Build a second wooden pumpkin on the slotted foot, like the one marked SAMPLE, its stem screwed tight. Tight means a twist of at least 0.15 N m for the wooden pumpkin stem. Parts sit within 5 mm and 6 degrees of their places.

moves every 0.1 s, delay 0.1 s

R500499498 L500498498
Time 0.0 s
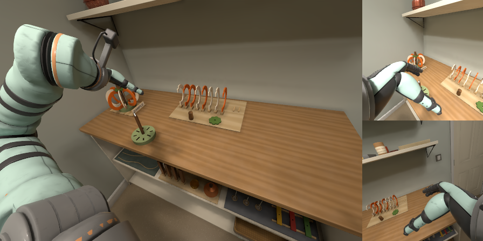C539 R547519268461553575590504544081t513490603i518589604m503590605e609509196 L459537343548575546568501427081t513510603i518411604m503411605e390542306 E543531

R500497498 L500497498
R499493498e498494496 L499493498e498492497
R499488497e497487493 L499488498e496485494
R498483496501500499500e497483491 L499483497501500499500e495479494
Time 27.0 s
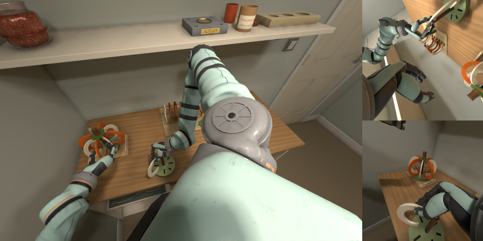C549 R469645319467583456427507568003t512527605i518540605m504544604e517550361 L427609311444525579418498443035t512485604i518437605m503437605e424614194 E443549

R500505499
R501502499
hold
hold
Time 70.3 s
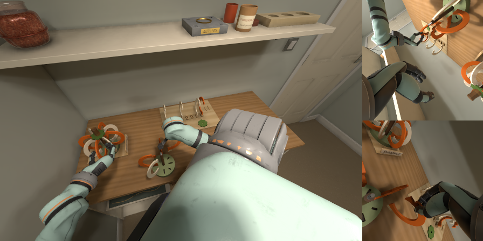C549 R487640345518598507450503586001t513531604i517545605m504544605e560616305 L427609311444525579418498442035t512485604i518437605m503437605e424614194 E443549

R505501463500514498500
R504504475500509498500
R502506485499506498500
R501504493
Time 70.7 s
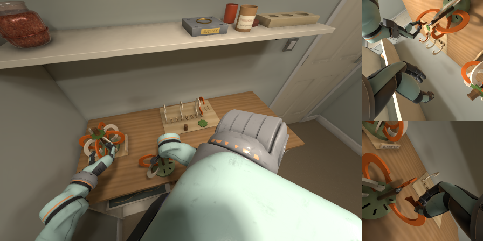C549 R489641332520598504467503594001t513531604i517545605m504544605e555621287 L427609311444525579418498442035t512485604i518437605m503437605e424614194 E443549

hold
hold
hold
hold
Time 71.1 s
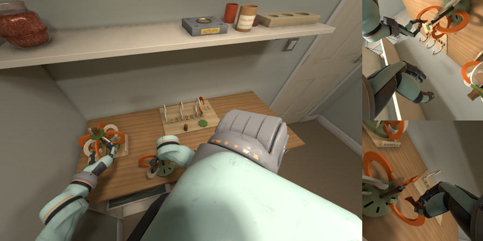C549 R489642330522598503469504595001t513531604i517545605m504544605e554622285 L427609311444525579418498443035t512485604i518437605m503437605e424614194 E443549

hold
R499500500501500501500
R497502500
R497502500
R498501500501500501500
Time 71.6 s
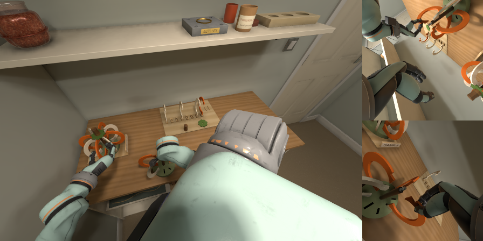C549 R488643331521598504469503595001t513531604i517545605m504544605e554622285 L427609311444525579418498443035t512485604i518437605m503437605e424614194 E443549

hold
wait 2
R500499499
hold
R500500500
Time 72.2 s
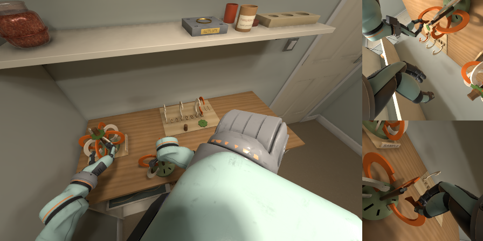C549 R488644331520598504469502595001t513531604i517545605m504544605e555622286 L427609311444525579418498442035t512485604i518437605m503437605e424614194 E443549

R500501500
R500502499t498510496i500495498m500494497
R500502499e503499505
hold
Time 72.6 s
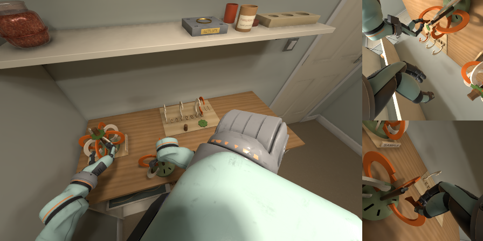C549 R488645331520598504469502595001t513531604i517545605m503544605e555621286 L427609311444525579418498443035t512485604i518437605m503437605e424614194 E443549

hold
hold
R500502499
R500506499
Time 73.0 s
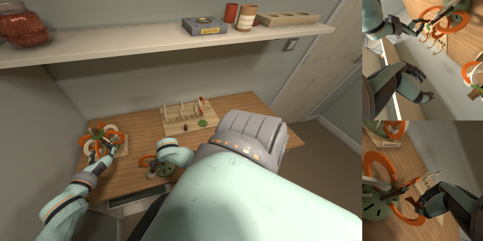C549 R488645331520598504469502595001t512530604i518545605m503544605e555621287 L427609311444525579418498443035t512485604i518437605m503437605e424614194 E443549

R501506499
R501505499
hold
R500500500
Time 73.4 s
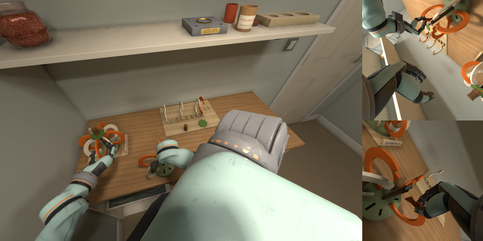C549 R488648331520598504469502595001t512530604i518545605m503544605e557621288 L427609311444525579418498443035t512485604i518437605m503437605e424614194 E443549

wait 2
R500499499t499508498i500497499m501496498
Rt500503499i500499499m500499499
R500499499t500499500i500501500m500501500
Rt500499500i500501500m500501500
R500498499t500498500i500502500m500502500
R500496499t500498500i500503500m500503500
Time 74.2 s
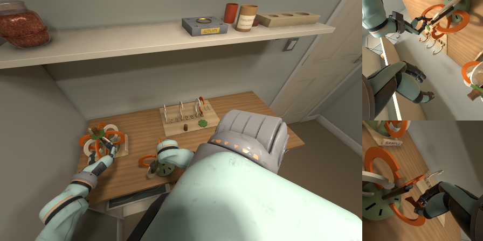C549 R488649331520598504469502595005t512529604i518546605m503545605e557621288 L427609311444525579418498443035t512485604i518437605m503437605e424614194 E443549

R499490500500501500500t500494500i500506500m500507500
R498484502499504501500t500491500i500510500m500512500
R499483509499508503500t500494500e486505499
R501484518500512504500i500506501e487504507
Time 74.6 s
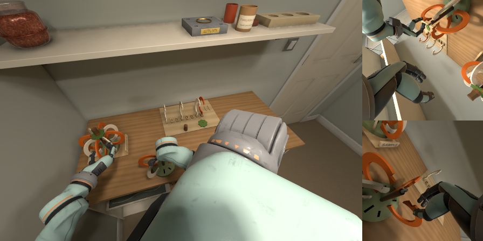C549 R487645331519598503472503596015t512524604i518552605m503551605e554622286 L427609311444525579418498442035t512485604i518437605m503437605e424614194 E443549

R504488532500517506500e487503515
R508492545501520507500m501501500e487502522
R511495552501522507500e487501522
R513497555502522508500e484501519
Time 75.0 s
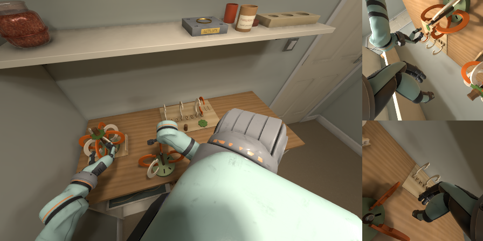C549 R489640348510600498500502600025t512521604i518558606m503558605e548623292 L427609311444525579418498443035t512485604i518437605m503437605e424614194 E443549

R517497554503522508500
R522496552504523507500
R527494549504523507500
R532492547505523507500e498495521
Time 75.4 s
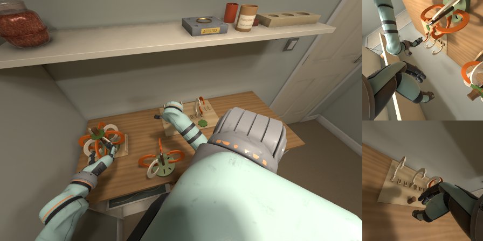C549 R497639372497600500534501594025t512521604i518558606m504558605e541623300 L427609311444525579418498443035t512485604i518437605m503437605e424614194 E443549

R537489544506523506500e502493522
R538488542506522506500e501493521
R537489543507522506500e500492523
R535490544507523505500e499490526
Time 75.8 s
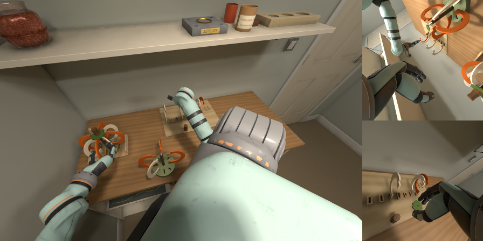C549 R512636392488599509564501577025t512521604i518558606m504558605e539621310 L427609311444525579418498443035t512485604i518437605m503437605e424614194 E443549

R533492545507523504500e497487529
R531495546508522504500e497484530
R530500543508521503500e499483528
R529504538508520502500e500483526
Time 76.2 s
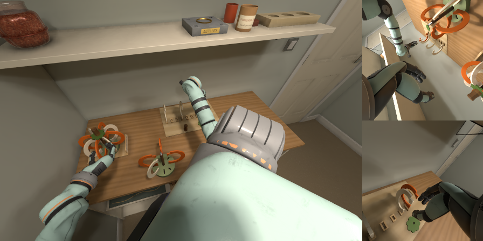C549 R526634414486596523586501551025t512521604i518558606m504558605e538615323 L427609311444525579418498443035t512485604i518437605m503437605e424614194 E443549

R526507529507517502500e501486520
R522509520506512501500e502490514
R515509512504507500500e503493509
R508507506502504500500
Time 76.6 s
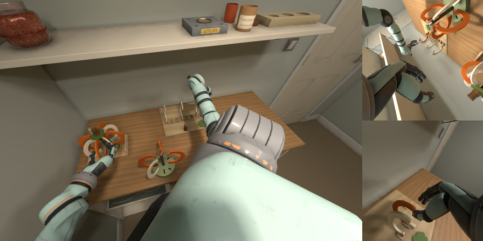C549 R536639426489594533595501530025t512521604i518558606m504558605e537609332 L427609311444525579418498443035t512485604i518437605m503437605e424614193 E443549

R503503502
hold
hold
R500503501501501500500t500503500i500496500m500498500
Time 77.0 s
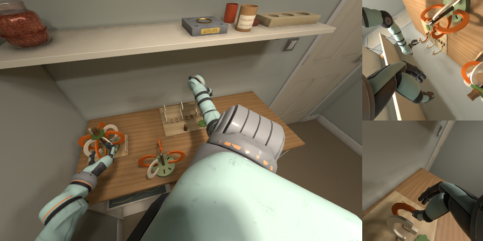C549 R538640427490593534596500528025t512521604i518558606m504558605e538608333 L427609311444525579418498442035t512485604i518437605m503437605e424614193 E443549

R499509503t500505500i500494500m500495500
R498511504501501499500i500494499
R499511504t500504500i500493499m500495500
R499508503501500500500t500504500i500494500m500495500
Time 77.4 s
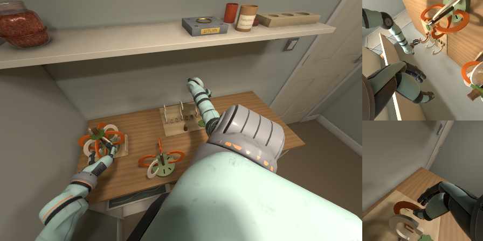C549 R537645429491593535597499526016t512525604i518552605m504554605e536607334 L427609311444525579418498442035t512485604i518437605m503437605e424614193 E443549

R499505501m500495500
R500502500t500504500i500496500m500495500
Rt500504500i500494500m500495500
Rt500504500i500494500m500495500
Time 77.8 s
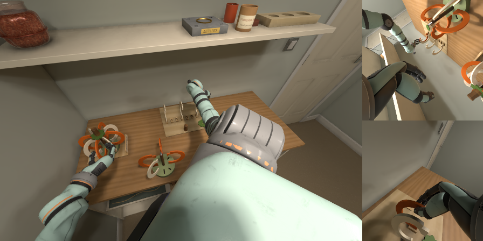C549 R537648431491593536596499526006t513529604i518547606m504548605e536606335 L427609311444525579418498443035t512485604i518437605m503437605e424614193 E443549

Rt500501500i500497500m500495500
Rt500502500i500496499m500500499
Rt501507498i499495498m500500499
Rt501512496i499492497m500499498
R500497498t501513496i499492497m500497499
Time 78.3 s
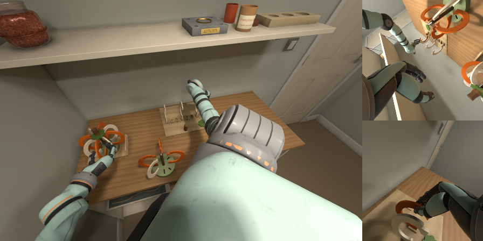C549 R537648431491593536596499526003t513529605i518544606m504546605e536606336 L427609311444525579418498443035t512485604i518437605m503437605e424614193 E443549

R500494498i499491497
R501491499
R500488499m500496498
R500486499
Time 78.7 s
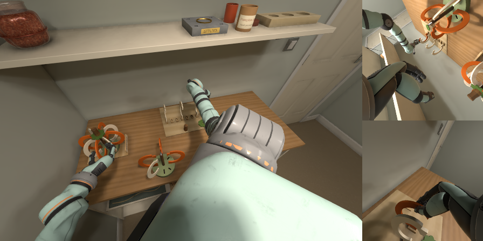C549 R537646431491593536596499526002t512530605i518544606m504545605e536606335 L427609311444525579418498443035t512485604i518437605m503437605e424614193 E443549

R500486499
R500488498
hold
hold
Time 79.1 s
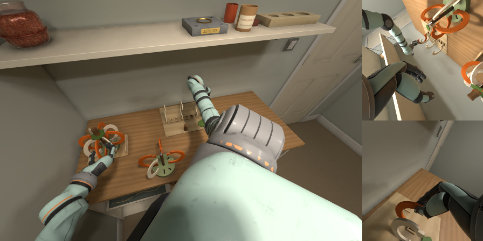C549 R537641431491593536596499526002t512530605i517543606m504545605e536606336 L427609311444525579418498442035t512485604i518437605m503437605e424614193 E443549

hold
hold
R503489496500497500500
R506479493500493500500e515503494
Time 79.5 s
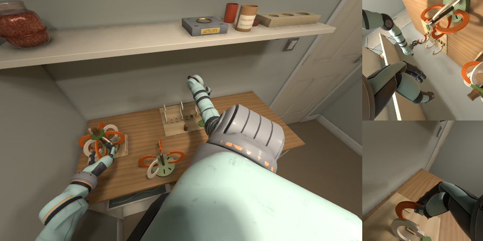C549 R537641431491593536596499526002t512530605i517543606m504545605e536606335 L427609311444525579418498443035t512485604i518437605m503437605e424614193 E443549

R509470488500489500500
R513462483500485500500
R516459478501480501500
R517462473501476501500e539502478
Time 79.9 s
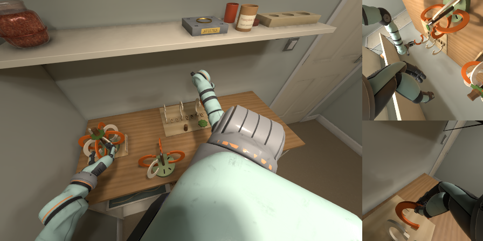C549 R540629426485593534591499542002t512530605i517543606m504545605e544608331 L427609311444525579418498443035t512485604i518437605m503437605e424614193 E443549

R517471469500475500500e543500474
R516482467500475500500
R514492465500474501500
R513499462500474501500
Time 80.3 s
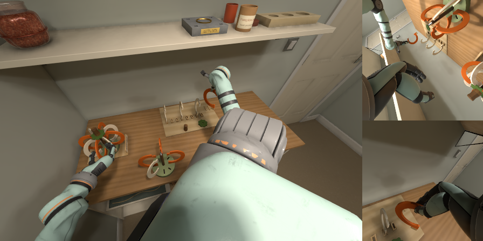C549 R547617413474593527570499572002t512530605i517543606m504545605e561609319 L427609311444525579418498443035t512485604i518437605m503437605e424614194 E443549

R511505461500474501500
R508510459500474501500
R505514457500475501500
R503516456499475502500
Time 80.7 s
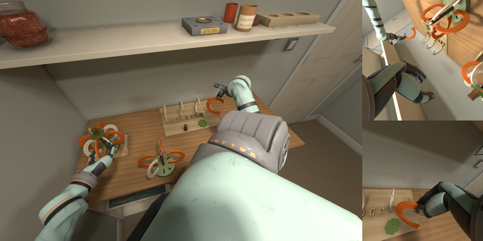C549 R551620396465592515536499593002t512530605i517543606m504545605e576607301 L427609311444525579418498443035t512485604i518437605m503437605e424614194 E443549

R499519454499474502500e512495459
R495522452500474501500
R491523451500475501500
R486522450499475501500e501495465
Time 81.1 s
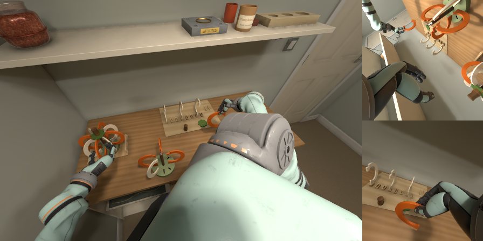C549 R551628376461592501499499600002t512530605i517543606m504545605e582605282 L427609311444525579418498443035t512485604i518437605m503437605e424614194 E443549

R481521450499474501500e498497470
R477519451499474501500e497497474
R473516453498474501500t503513496i500493498m500497499e497497479
R468511455498474501500e498497485
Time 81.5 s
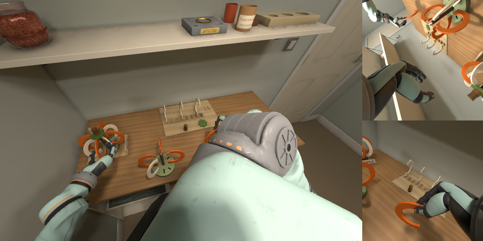C549 R543638354463592486461499592002t512530605i517543606m504545605e581604268 L427609311444525579418498443035t512485604i518437605m503437605e424614194 E443549

R464506459499474501500e500497492
R461500463499474501500
R457494467498475501500
R454490470498474501500
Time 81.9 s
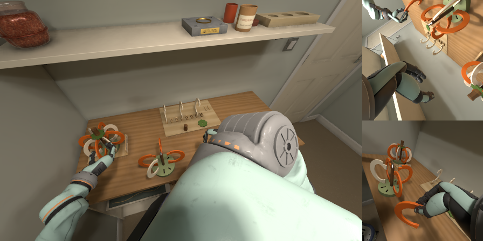C549 R529641335472592472429499570002t512530605i518543606m503545605e581603263 L427609311444525579418498442035t512485604i518437605m503437605e424614194 E443549

R452487474498474501500
R450486477498475501500e506503545
R449487480499475501500e498507554
R449489482499474501500e485513559
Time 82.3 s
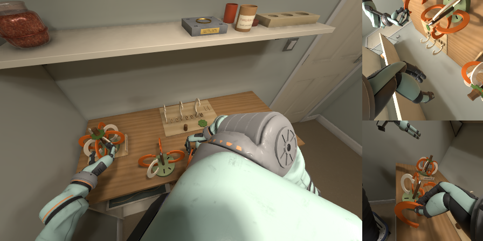C549 R508637323484591462408500538002t512530605i518543606m503545605e583604277 L427609311444525579418498442035t512485604i518437605m503437605e424614194 E443549

R450494485499476501500e474515557
R454501488499478500500e467515550
R461507492499482500500
R469511494500486500500
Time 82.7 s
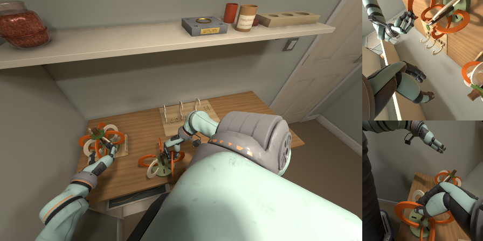C549 R488635315499590457400500502002t512530605i518543606m503545605e573610300 L427609311444525579418498442035t512485604i518437605m503437605e424614194 E443549

R480512496500491501500
R490509498500495501500
R497504498
hold
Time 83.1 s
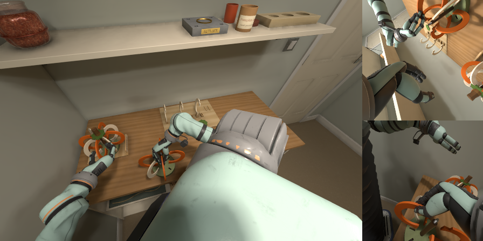C549 R479640314506590457401500486002t512530605i518543606m503545605e564613308 L427609311444525579418498442035t512485604i518437605m503437605e424614194 E443549

hold
hold
R499501500500502499500
R499503501499504499500
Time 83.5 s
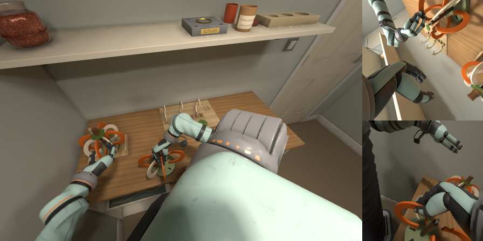C549 R479641314505590457401499486002t512530605i518543606m503545605e564614307 L427609311444525579418498442035t512485604i518437605m503437605e424614194 E443549

R499503501m500496498
R499502500500503500500
hold
hold
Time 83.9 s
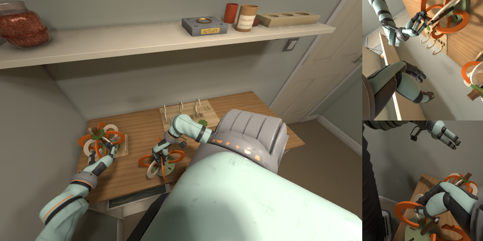C549 R478643315504590456400500491002t512530605i518543606m503545605e564614306 L427609311444525579418498443035t512485604i518437605m503437605e424614194 E443549

R500499499500499499500
hold
R500500499
R500501499
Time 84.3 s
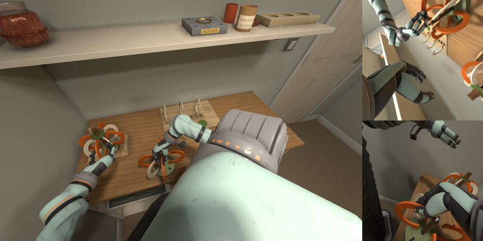C549 R478643315505590456400501491002t512530605i518543606m503545605e563614306 L427609311444525579418498442035t512485604i518437605m503437605e424614194 E443549

R500502499
R500502499
R500501499
Re498502497
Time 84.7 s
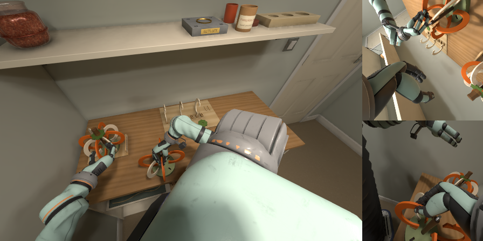C549 R478644315505590456400501491002t512530605i518543606m503545605e563615306 L427609311444525579418498443035t512485604i518437605m503437605e424614194 E443549

hold
hold
R500502498
R500505498
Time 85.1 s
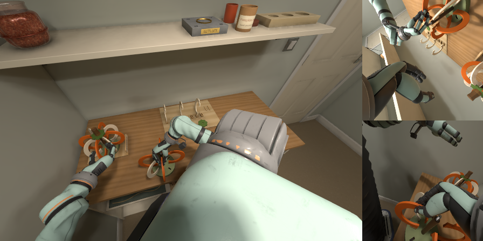C549 R478645315505590456400501491002t512530605i518543606m503545605e563615305 L427609311444525579418498443035t512485604i518437605m503437605e424614194 E443549

R500505499
R500504499
R500502499
hold
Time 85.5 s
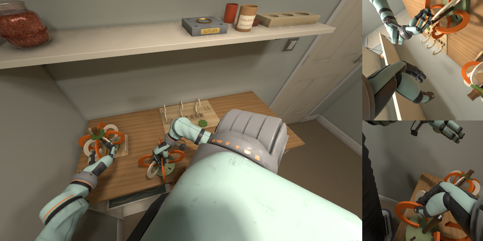C549 R478647315505590456400501491002t512530605i518543606m503545605e562616304 L427609311444525579418498443035t512485604i518437605m503437605e424614194 E443549

hold
R500499499t502510496i499495498
Rt501503499i500498499m500499499
Rt500499500i500501500m500501500
R500498499t500499500i500502501m500502500
R500497499t500499500i500503501m500503500
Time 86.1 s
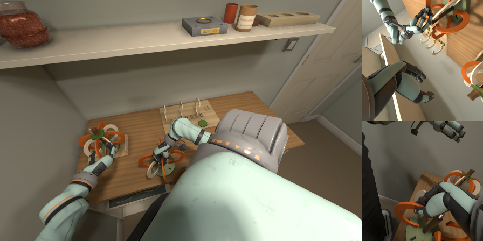C549 R478648315505590456400501491003t512528605i518542605m503545605e562616303 L427609311444525579418498443035t512485604i518437605m503437605e424614194 E443549

R500496500t500499500i500505501m500503500
R501490503t501496499i500507500m500506500
R503484507t501491499i500515500m500511500
R508478514502499501500t501493499e507492514
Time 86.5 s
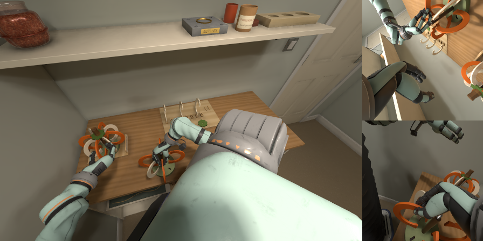C549 R478646315505590456400501491009t512526605i518546607m503549605e563615305 L427609311444525579418498443035t512485604i518437605m503437605e424614194 E443549

R512475522505499501500t500496500i500510499e509489516
R514480532509498502500e509488517
R514487542512497503500e506489515
R513494548515497503500e502493512
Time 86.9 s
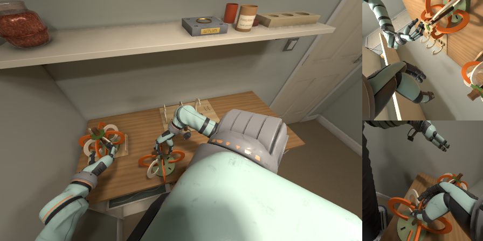C549 R483637326504593464401500489026t513520604i518558606m503558605e566610312 L427609311444525579418498443035t512485604i518437605m503437605e424614194 E443549

R512498552518497503500e498497509
R511501553519497504500e495501506
R511503552520497504500e492503503
R512503552521497503500e491505501
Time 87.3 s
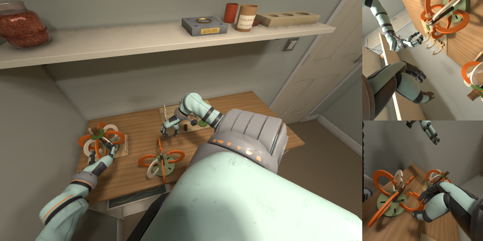C549 R488637350499599488401497484026t513520604i518559605m503558605e565608316 L427609311444525579418498443035t512485604i518437605m503437605e424614194 E443549

R514502552522497503500e489506501
R515501551523497503500
R515500552523497503500
R514500552520497503500
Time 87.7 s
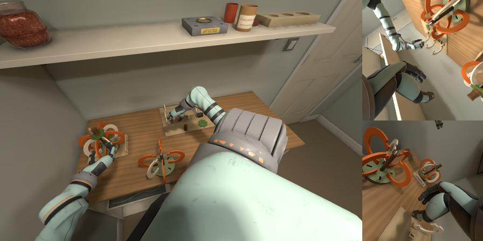C549 R494638375493598519402497478026t513520604i518559605m503559605e561610318 L427609311444525579418498443035t512485604i518437605m503437605e424614194 E443549

R513500552517498502500e483500513
R511501550513499501500e481497519
R509502546508499500500e481492524
R506503539505500500500
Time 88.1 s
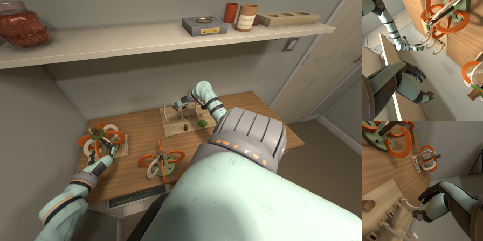C549 R499638399487590541404499474026t513520604i518559605m503559605e554609324 L427609311444525579418498442035t512485604i518437605m503437605e424614194 E443549

R503503531
R502503521502500499500
R501503511
R500502504
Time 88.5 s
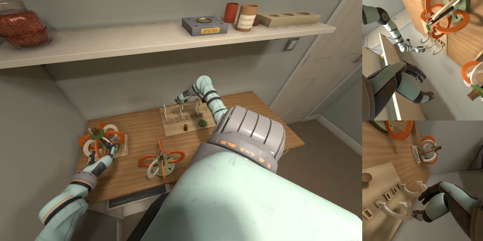C549 R501640414487588545404499473026t513520604i518559605m503559605e548605333 L427609311444525579418498442035t512485604i518437605m503437605e424614193 E443549

hold
hold
hold
R500504501t500504500i500497500m500498500
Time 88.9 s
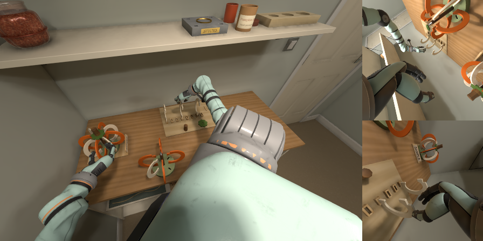C549 R501641415487588546404500473026t513520604i518559605m503559605e546604334 L427609311444525579418498442035t512485604i518437605m503437605e424614193 E443549

R500509503t500506500i500495500m500496500
R500511504
R499511504t500505500i500495500m500496501
R499508503t500504500i500495500m500496500
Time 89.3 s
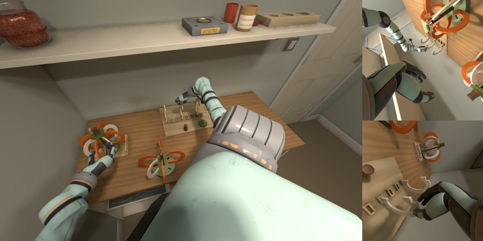C549 R501646417487588545404500473017t513525604i518554605m503555605e544604335 L427609311444525579418498442035t512485604i518437605m503437605e424614193 E443549

R499504502t500504500i500495500m500495500
R500501500t500504500i500494500m500495500
Rt500504500i500494500m500495500
Rt500504500i500494500m500495500
